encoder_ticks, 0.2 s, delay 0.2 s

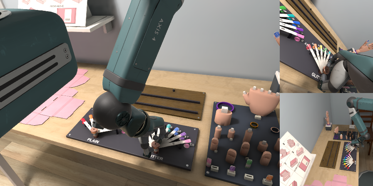R joints 31 83 132 -72 -19, 300 -139 830, -8 -18 -98, 96 -27 -3, 16, tips 18 25 107, 17 69 107, 6 43 74. Torso joints 863. Base. Camera -45 -256 1273, 76 33 -56, 34 -93 -9
2398,2992,3554,1224,1832,16,18,25,107,17,69,107,6,43,74,863,0,0,2048

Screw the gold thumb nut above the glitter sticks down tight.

2393,2990,3554,1229,1797,14,18,28,106,17,67,107,6,43,74,863,0,0,2048
